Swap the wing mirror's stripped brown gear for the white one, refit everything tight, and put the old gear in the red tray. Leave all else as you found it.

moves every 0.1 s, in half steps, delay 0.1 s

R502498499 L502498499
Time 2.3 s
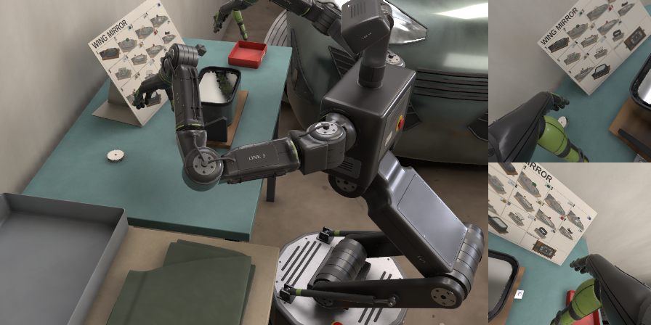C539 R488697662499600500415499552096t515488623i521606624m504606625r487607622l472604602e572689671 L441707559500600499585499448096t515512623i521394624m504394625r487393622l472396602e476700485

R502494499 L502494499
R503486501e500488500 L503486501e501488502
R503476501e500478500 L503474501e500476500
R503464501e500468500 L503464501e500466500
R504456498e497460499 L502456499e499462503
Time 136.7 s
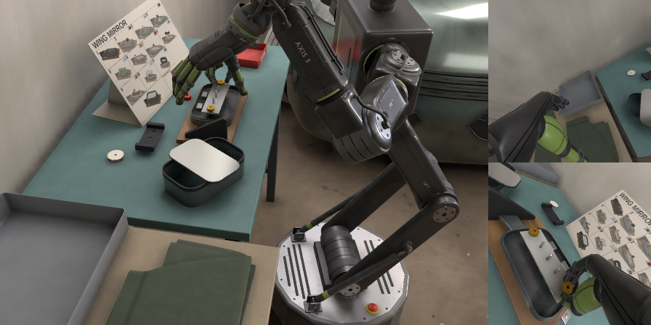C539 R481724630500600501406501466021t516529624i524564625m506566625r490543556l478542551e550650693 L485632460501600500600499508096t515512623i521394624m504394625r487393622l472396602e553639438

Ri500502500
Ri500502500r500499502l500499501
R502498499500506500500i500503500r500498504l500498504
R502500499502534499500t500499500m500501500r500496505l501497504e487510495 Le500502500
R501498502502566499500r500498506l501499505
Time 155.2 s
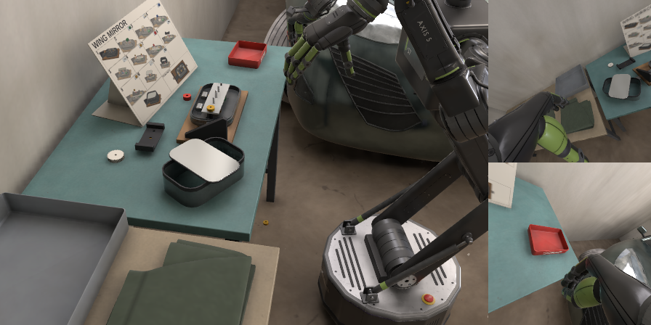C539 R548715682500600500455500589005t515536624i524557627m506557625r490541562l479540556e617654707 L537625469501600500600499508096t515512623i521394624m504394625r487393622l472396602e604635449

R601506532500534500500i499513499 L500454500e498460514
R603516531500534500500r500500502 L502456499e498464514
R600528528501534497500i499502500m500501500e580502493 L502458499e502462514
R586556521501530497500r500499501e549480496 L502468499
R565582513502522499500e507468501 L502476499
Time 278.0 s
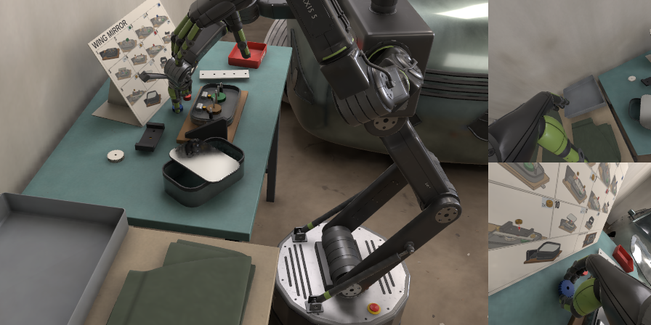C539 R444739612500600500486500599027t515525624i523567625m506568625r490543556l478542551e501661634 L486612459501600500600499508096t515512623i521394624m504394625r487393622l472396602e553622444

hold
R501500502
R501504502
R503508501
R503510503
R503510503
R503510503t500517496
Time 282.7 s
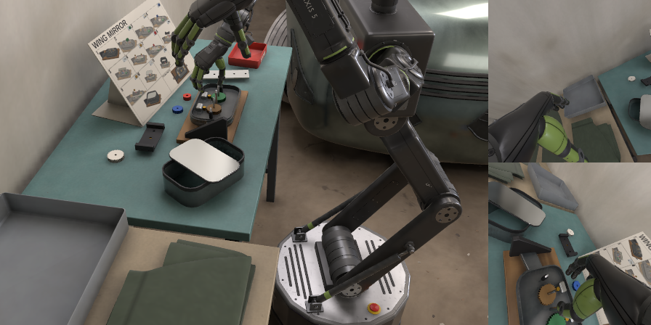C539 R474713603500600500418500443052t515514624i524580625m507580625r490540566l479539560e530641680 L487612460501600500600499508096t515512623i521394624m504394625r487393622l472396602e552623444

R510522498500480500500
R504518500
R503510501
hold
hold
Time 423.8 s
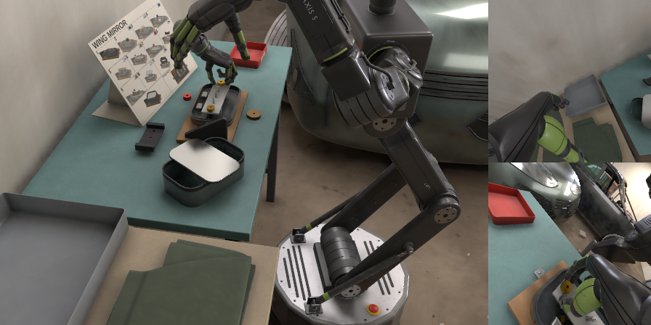C539 R480725630499600500596501528030t515524625i524569625m506570625r490540566l479539560e512654664 L486612458501600500600499509096t515512623i521394624m504394625r487393622l472396602e553622443

R503498501502396499500e491474484
R503500501499396498500
R501498502499396498500
R503498501500398500500
R503498501500398500500
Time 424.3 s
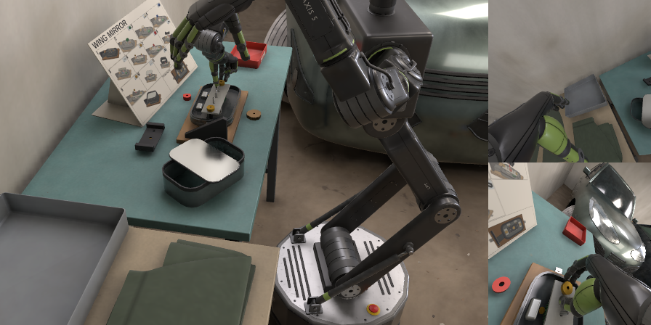C539 R480725630500600500529500596030t515524625i524569625m506570625r490540566l479539560e511648661 L486612457501600500600499509096t515512623i521394624m504394625r487393622l472396602e552622443

R503498503500396500500
R503500503500396500500
R503500501499396498500
R503498501497396499500e571516571
R503498501498396501500e591534582
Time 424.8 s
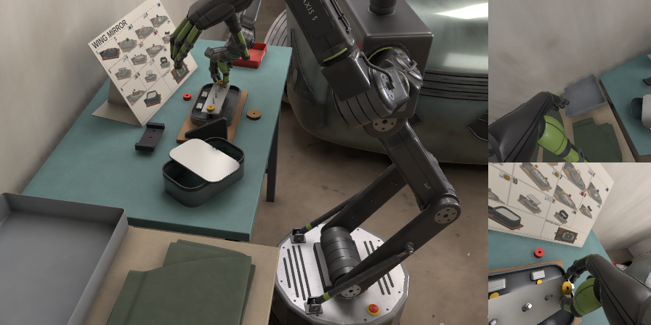C539 R480725630501600501437500578030t515524625i524569625m506570625r490540566l479539560e520644672 L486612457501600500600499509096t515512623i521394624m504394625r487393622l472396602e552622443

R502500504498396501500t500506500i500496500m500495500
R502500505498396501500
R502496504498402501500t500506500i500495500m500495500
R501498502498414501500t500501500i500495500m500495500
R499498503497422499500t500499500i499500500m500495500
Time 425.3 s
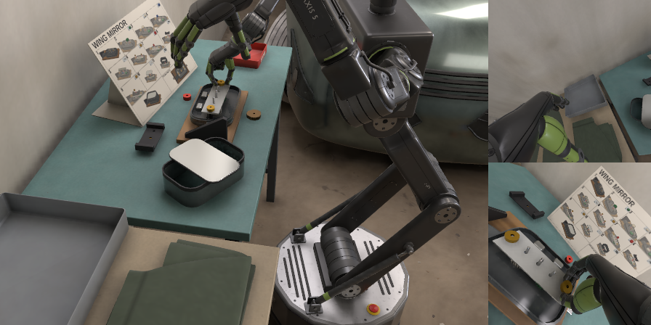C539 R481725630500600501400500494021t515529625i524566626m506565626r490540566l479539560e545650690 L486611458501600500600499509096t515512623i521394624m504394625r487393622l472396602e552622443

R501498502497444499500t500506498i499497499m500498499
R501498502498476501500t501515496i499493498m500495497r500500498l500500498
R502498499498496501500t502523492i499489496m500492495r500500497l501500497
Rt501516495i499492497m500494497
Rr500500497l501501497
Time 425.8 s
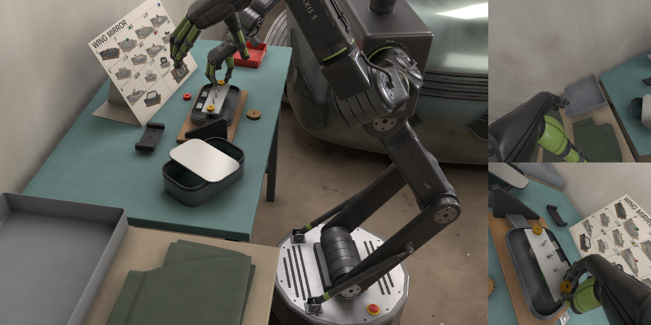C539 R480725631500600501407500463017t515531624i524564625m506562624r490540564l479539557e552651693 L486612458501600500600499509096t515512623i521394624m504394625r487393622l472396602e552622443

R502496499500522500500t501518494i498491497m500492497r500500497
R502498499500554500500t502520493i498489497l500500498e482512493 Le502500499
R502498499501576502500m499491496r500500497l500500498
R500496500501590502500t504521493l500500498
R500496500501600502500r500501497l500501498
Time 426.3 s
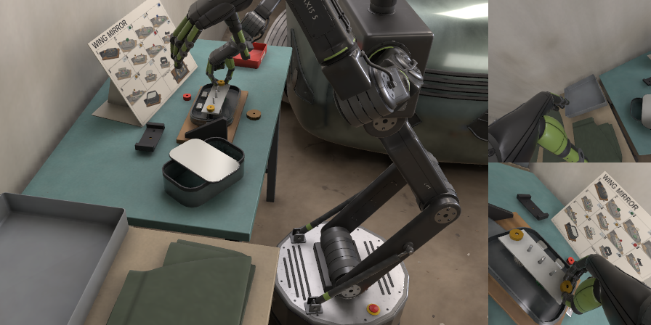C539 R481725630500600500400500504017t514532624i524565625m506562625r490540560l479540554e548653691 L486612458501600500600499509096t515512623i521394624m504394625r487393622l472396602e552622443

R498496501503604501500l500501498
R498496501503606501500i498489497
R498496501503606501500r499501499l500501499
R498496501502606499500
R498496501502606499500e434498435
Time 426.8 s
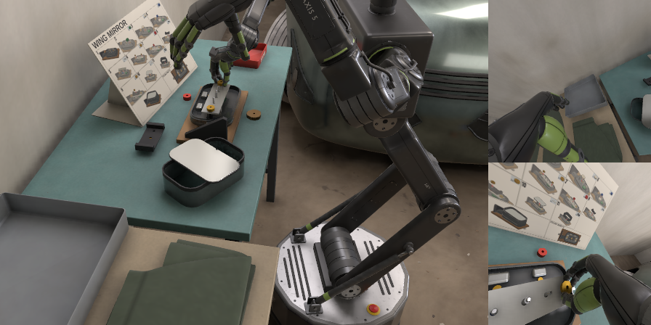C539 R481725630499600500447500585016t514531624i524564625m505561624r490541557l478541551e525655678 L486612457501600500600499509096t515512623i521394624m504394625r487393622l472396602e552622443

R498496501502606499500t505522492m501493497r500501499e440468434 Le500500500
R499496503502606499500e450450437
R499496503502606499500e465462450
R497496503502606499500
R497496503500606500500e487498480
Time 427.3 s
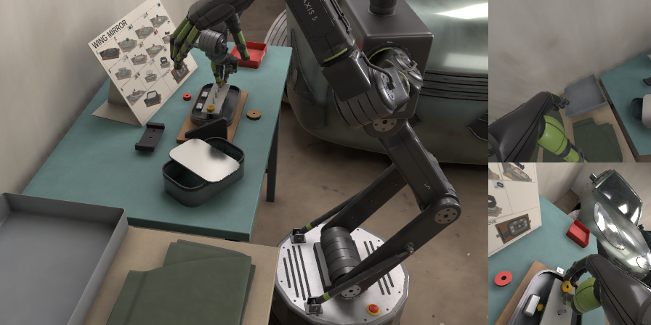C539 R480725629500600500540500592016t513532624i524564625m506562624r490542556l478542551e512649662 L486612457501600500600499509096t515512623i521394624m504394625r487393622l472396602e552622443

R498496505501608502500
R500496504501606502500t507521493i498488496m499491497r500501499
R500496504500606500500e512510517
R500496504498606501500
R502496504498606501500
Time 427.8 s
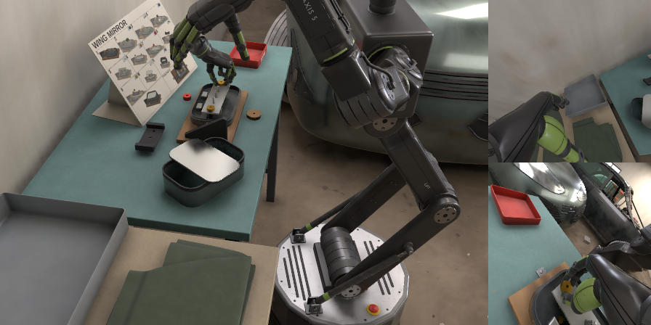C539 R480725629500600501598500518016t515532624i524565625m506562625r490543556l478542551e511651662 L486612457501600500600499509096t515512623i521394624m504394625r487393622l472396602e553622443

R502496504498606501500
R502496504499606503500
R503496503501606502500t503516495i499491497m500495498
R503496503498606501500t501506498i499497499m500498499
R503496503498600501500t500499500i500501500m500501500
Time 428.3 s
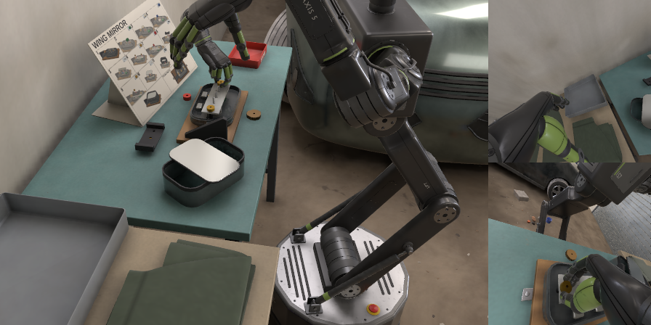C539 R480725630500600502570501428017t516531624i524564625m505561625r490543556l478542551e521653674 L486612458501600500600499509096t515512623i521394624m504394625r487393622l472396602e553622443

R503496503498564501500t500497500i500504500m500503500
R503496501498524501500t501496500i500505500m500505500
Rt501494500i500505500m500506500r500498504l500499502
Rt500496500i500502500m501505500r500499503l501498505
Rr500498507l500499504
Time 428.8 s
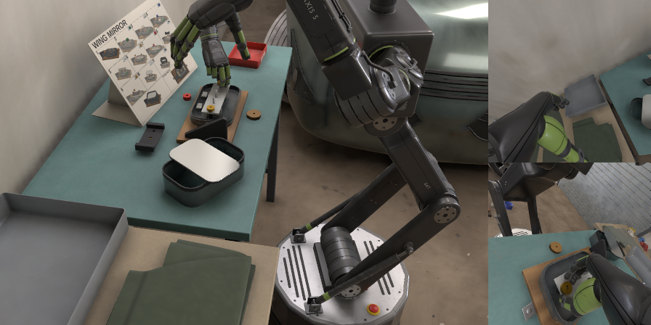C539 R480725630500600501538501408029t516525624i524570625m505568625r490542558l478541552e531654682 L486612458501600500600499509096t515512623i521394624m504394625r487393622l472396602e553622443

Ri500499500r500499504
Rl500500502
Rr500500502
R500496500r500500502
Rr500500502l500500502
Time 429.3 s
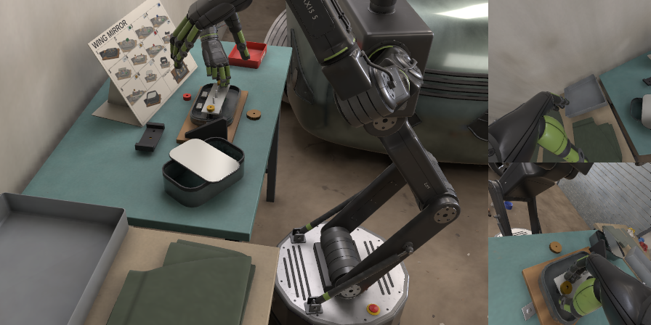C539 R480725630500600501538501408031t515524624i524569625m506570625r490540563l478540557e531654682 L486612458501600500600499509096t515512623i521394624m504394625r487393622l472396602e553622443

Rr500500502
Rr500500502
R502500499500476500500l501500501
R502500499500436500500
R500498500500406500500
R500498500500396500500l500499501
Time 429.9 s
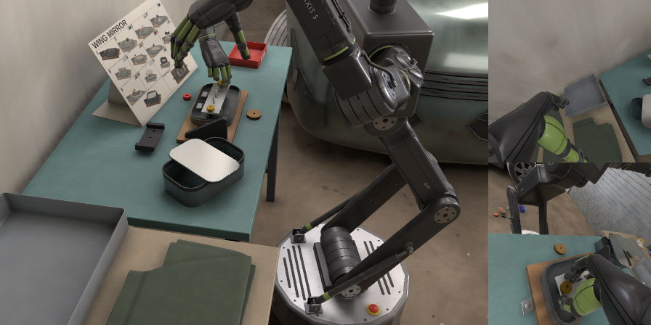C539 R480725630499600501557501418031t515524624i524569625m506570625r490540566l479540559e526654679 L486611458501600500600499509096t515512623i521394624m504394625r487393622l472396602e553622443

R502500499500394500500e444492442
R502498499499394498500
R502496499502396499500
R502496499502396499500
R503498501502396499500
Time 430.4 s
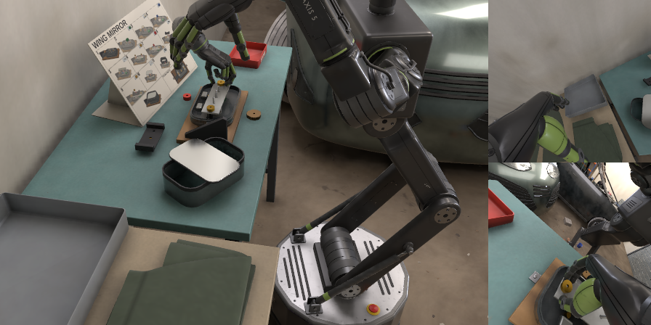C539 R480725630499600500600501501031t515524624i524569625m506570625r490540566l479539560e513653665 L486612457501600500600499509096t515512623i521394624m504394625r487393622l472396602e553622443

R503500501500396500500
R503498501500396500500e492478486
R503498501500396500500
R503498501500396500500
R503500503499396498500
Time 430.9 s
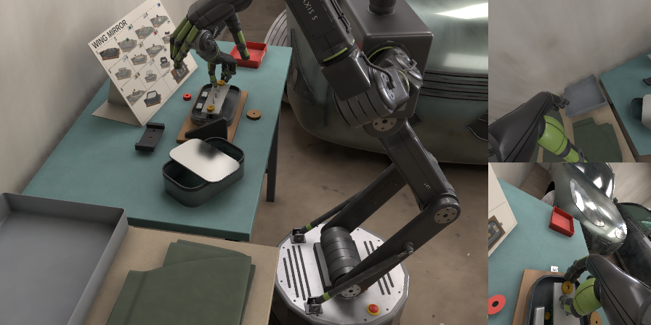C539 R480725630499600500554501584031t515524624i524569625m506570625r490540566l479539560e510648661 L486612457501600500600499509096t515512623i521394624m504394625r487393622l472396602e553622443

R503498501499396498500
R503498501500396500500e528478534
R503500503500396500500
R503500503500396500500e557508565
R503498501498396501500e575530576
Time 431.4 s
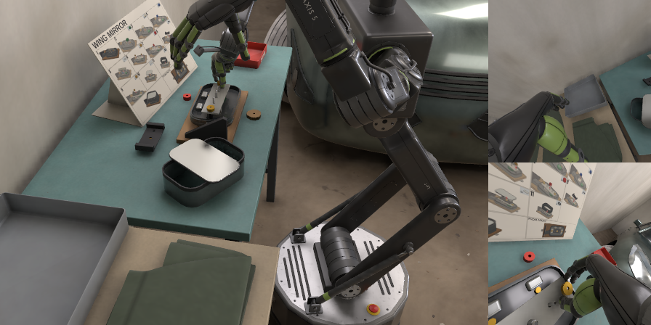C539 R480725630500600500460500592031t515524624i524569625m506570625r490540566l479539560e517643669 L486612457501600500600499509096t515512623i521394624m504394625r487393622l472396602e553622443

R503498503498398501500e589530579
R502498504498396501500t500505500i500495500m500496500e600526572
R502500504498396501500
R502498504498402501500i500495500m500496500
R501498502498414501500t500504500i500495500m500496500
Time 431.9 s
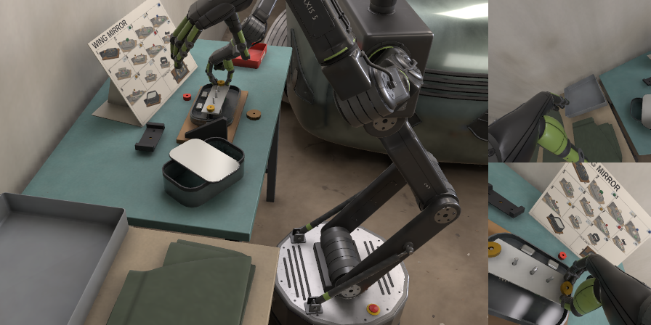C539 R480725630500600501402500519024t515527624i524566625m506567625r490540566l479539560e541650688 L486612458501600500600499509096t515512623i521394624m504394625r487393622l472396602e553622443

R501500502498424501500t500504500i500495500m500496500
R499498503498450501500t500499500i500499500m500496500
R499498503498480501500t500506498i499496498m500498499l500500499
Rt500515495i498492497m500495497r500500497l501500498
Rt501522493i498490497m500493497l501500497
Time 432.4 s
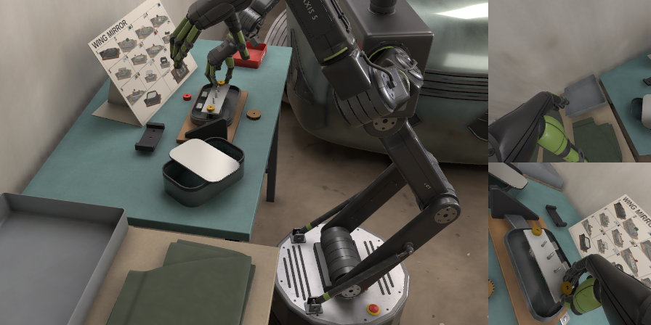C539 R480725630499600501407500463020t516528625i524563626m506563625r490540566l478539560e552651693 L486612458501600500600499509096t515512623i521394624m504394625r487393622l472396602e552622443

Rt501516495i499492498m500496498r500500497
Rr500500497l501500497
R501498502500506500500i499491497m499495498r500500497
R501498502500532500500r500500497l501501498
R500498500502562499500r500500497l500500498e471508489 Le498500501
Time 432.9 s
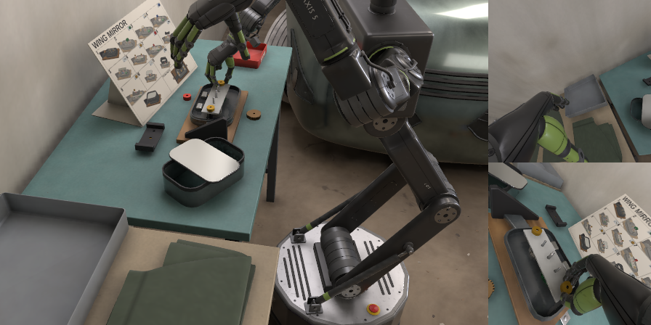C539 R480725630499600500406500465018t515530624i524563625m506563624r490540561l479539556e552651693 L486612458501600500600499509096t515512623i521394624m504394625r487393622l472396602e552622443

R500498500500584500500
R500496500501596502500t502516495r500501497l500500498
R500496500503602501500t503519494i498490497m500494498l500501498
R500496500503604501500t503521493i498489496m500493497e402498436
R498496501503606501500t504522492r499501499l500501499
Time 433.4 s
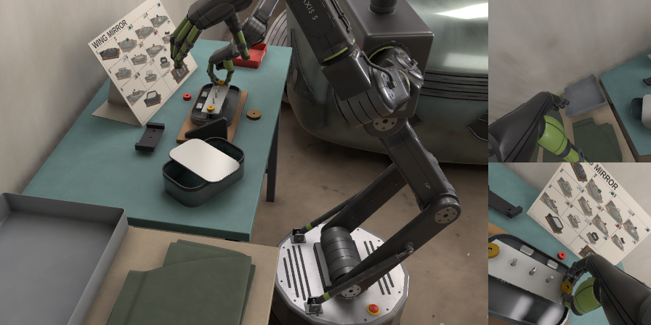C539 R480725630500600500408500539017t514530624i524562625m506562624r491541558l479539552e537653686 L486612458501600500600499509096t515512623i521394624m504394625r487393622l472396602e552622443

R498496501502606499500l500501499
R498496501500606500500r499501499
R498496501502606499500e439492437
R498496501502606499500e446464437 Le502498499
R498496501502606499500e458458444
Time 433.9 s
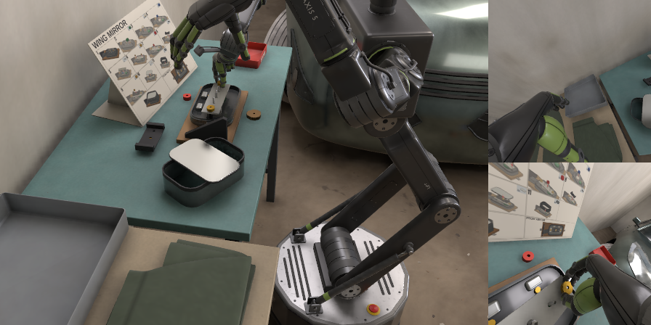C539 R480726630500600500481500598017t514530624i524562625m506562624r490542556l478541551e517654670 L486612457501600500600499509096t515512623i521394624m504394625r487393622l472396602e552622443

R498494501501596502500
R498494501500576500500e486488478
R499496503500560500500t506521493i497488496m500491496r500501499l500501500e490484483
R499494503500554500500
R499494503498554501500
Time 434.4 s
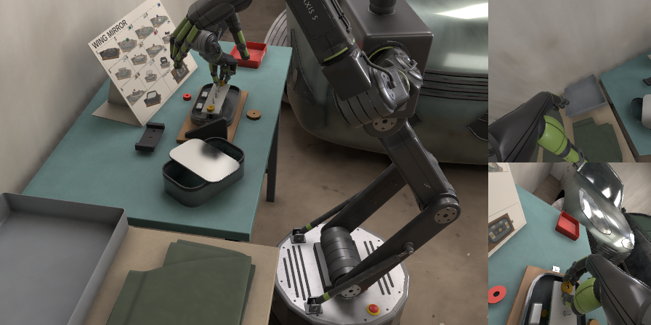C539 R480726630500600501556499583017t513531623i524563625m506563624r490542556l478541551e510648660 L486612458501600500600499509096t515512623i521394624m504394625r487393622l472396602e553622443

R499496503498554501500
R499496503498552501500
R499494503498552501500
R499494503498554501500
R499496503500554500500
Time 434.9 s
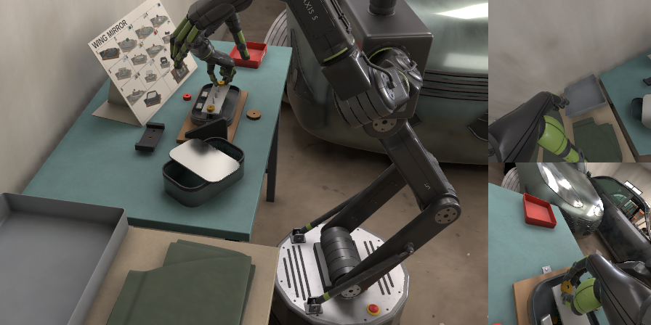C539 R480726630500600501588500547017t515531624i523563625m506563624r490543556l478542551e510651661 L486612457501600500600499509096t515512623i521394624m504394625r487393622l472396602e553622443

R499496503501552502500
R499494503499552503500
R499494503498548501500
R499494503498534501500e506496508
R498496501498522501500
